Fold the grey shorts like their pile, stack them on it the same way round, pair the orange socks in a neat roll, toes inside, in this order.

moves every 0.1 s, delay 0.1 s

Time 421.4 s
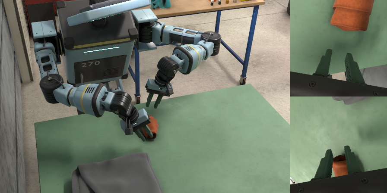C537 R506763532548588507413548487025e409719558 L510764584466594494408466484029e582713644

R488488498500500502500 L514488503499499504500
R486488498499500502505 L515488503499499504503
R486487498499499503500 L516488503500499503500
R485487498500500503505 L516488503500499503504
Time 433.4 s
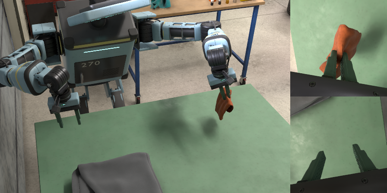C537 R431737522511599501402511485058e360701558 L592743571535593504407536490010e581699645

L499504500502500487500
L497505500502500488500
L496506500501500489500
L496506500501500490500
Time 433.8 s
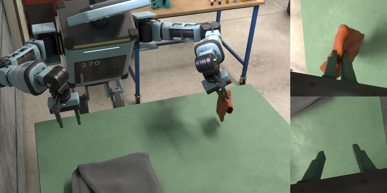C537 R431737522511599501402511485058e360701558 L591745571550586505414551491010e580699643

L496506500501500491500
L494507500500500492500
L493507500500500493500
L491508499501500494500
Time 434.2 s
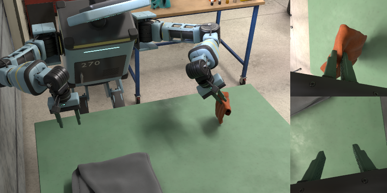C537 R431737522511599501402511485058e360701558 L588748571561579506421561492010e580701641

L489509499501500494500e495500490
L488510499501500494500e495500490
L488509499500500495500
L488510499500500496500
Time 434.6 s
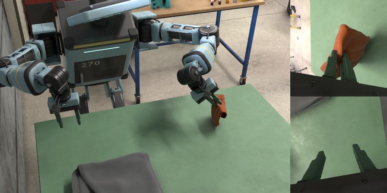C537 R431737522511599501402511485058e360701558 L584752570568573507427568493010e578701637

Re500500499 L488509499501500497500e494498490
L488509499501499498500e492493489
Re500500499 L488508499500499498500e492491489
L488508499500499498500e492491490
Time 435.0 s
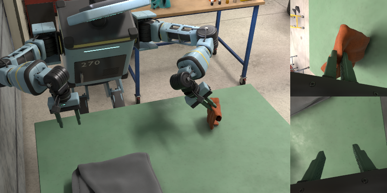C537 R431737522511599501402511485058e360700558 L578756570571570508430571492010e575701633

L488507499501499498500
L488507499
L487508499500499499500
L488507499500499498500
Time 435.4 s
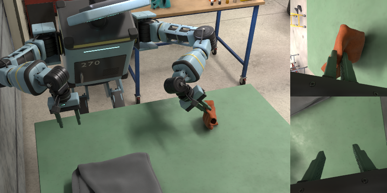C537 R431737522511599501402511485058e360701558 L573760569572568509432573492009e572699628

L488507499500499498500e492497491
L488508500e491494490
L488507500500499500500e493497492
L489507499e493499492
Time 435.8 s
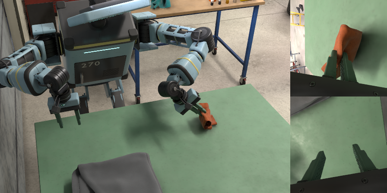C537 R431737522511599501402511485058e360701558 L568763569574567510434574491009e569699624

L490508499500499500500e494503492
L490507499
L490507499500499500500
L491508500500498500500
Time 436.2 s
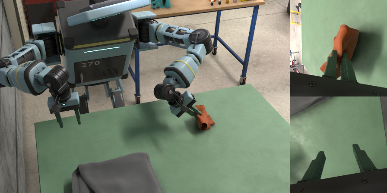C537 R431737522511599501402511485058e360701558 L563766569573567511434574490009e566700620

L491507499
L491507499500499500500
L492507499500499500500
L495504500
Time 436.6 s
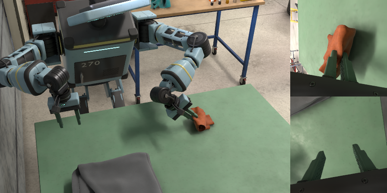C537 R431737522511599501402511485058e360701558 L559769568573567512434574489009e564702618

hold
L500500500
hold
hold
L499501501500504500500
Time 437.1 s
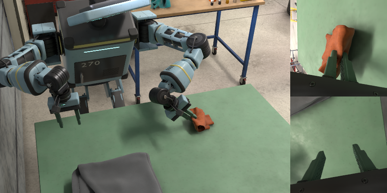C537 R431737522511599501402511485058e360701558 L558770568573567513434574488009e563703617

L498501502500508501500
L498501503500509502500
L498501503500508502500
L498502502500507502500
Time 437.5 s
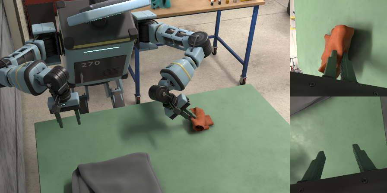C537 R431737522511599501402511485058e360701558 L557770569572569505431573496009e565702619

L497501501500506502500
L497501501500505501500
L498501501500504501500
L499501501500503501500
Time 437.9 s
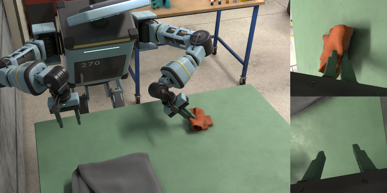C537 R431737522511599501402511485058e360701558 L556771570571570498430571502009e567702621

L499500501500502500490
L498500501
L498499500500501500510
L498499500
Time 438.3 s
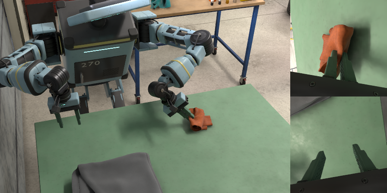C537 R431737522511599501402511485058e360701558 L556771570571571496430571503011e568702622

L499499500500500500504
L498499500e499497498
L497499500500500500504e496497498
L496499500500500501500
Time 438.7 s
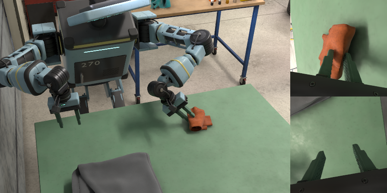C537 R431737522511599501402511485058e360701558 L555771570571571496429571504026e567701622

L495499500500500501504
L495499500500500501500
L494500501500500501503
L493499501500500502500
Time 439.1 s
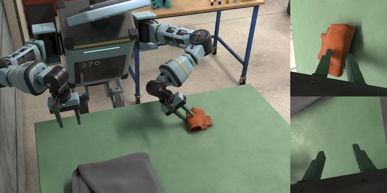C537 R431737522511599501402511485058e360701558 L553770570570572496428570504033e567700621

L492498501501500503504
L491497500501500504500
L490497500500500504503
L492496501500500505500
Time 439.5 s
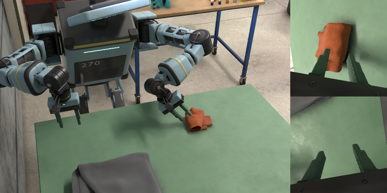C537 R431737522511599501402511485058e360701558 L549769570566575497425566504040e566700621

L494496501500500506500
L497494500500500507500
L499493500501500508500
L499492500501500509500
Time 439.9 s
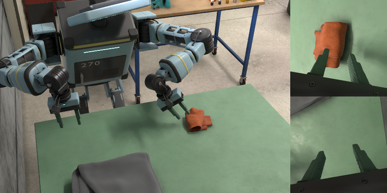C537 R431737522511599501402511485058e360701558 L547767571559581497419559504040e568699623

L499490500501500509496
L500489500501500510500
L499490500501500511500e508493513
L499491500500500512500e508496513
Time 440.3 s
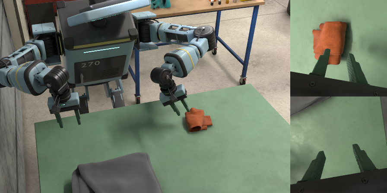C537 R431737522511599501402511485058e360701558 L546762571544590498410544505036e572697629

L500492500500500512495e509499514
L502493500501500512500
L503494500500499513496
L505495500500498514500
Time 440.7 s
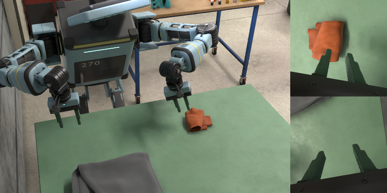C537 R431737522511599501402511485058e360701558 L546759571529596498404529505027e575697633

L507496500500498514496
L509496500500498515500
L511496500500497515496
L514496500500496516500
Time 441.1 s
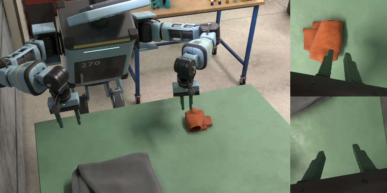C537 R431737522511599501402511485058e360701558 L551757571504600499400504500019e580700642

L515496499500496517496
L516497500501496517500
L515497499500496516500
L509498499500498510500
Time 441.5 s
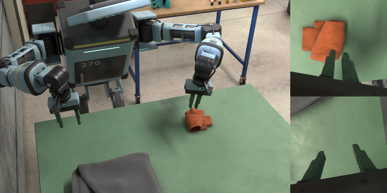C537 R431737522511599501402511485058e360701558 L557755570482598499402482495015e582703646

L503499500
L500500500500500500500
hold
L502501500500499501500
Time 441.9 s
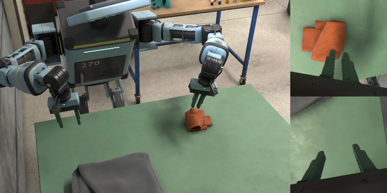C537 R431737522511599501402511485058e360701558 L558755570476597499403476494015e583704647

L512501502500500505500
L523502503500500509500
L528503504499500511500e503504507
L526504504499500511500
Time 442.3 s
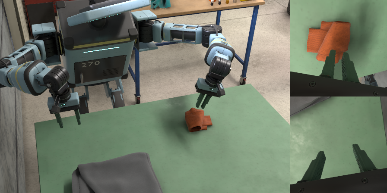C537 R431737522511599501402511485058e360701558 L567756572465594498407465493015e584706650

L522505503499500510500
L518506502500500508500
L513506501500500507500
L508507501499500506500
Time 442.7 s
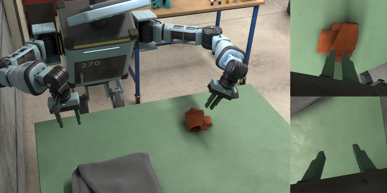C537 R431737522511599501402511485058e360701558 L574758573454589497412454494015e584708650

L504509501499500505500
L501511500500499504500
L499512499500498504500
L499514499499497504500
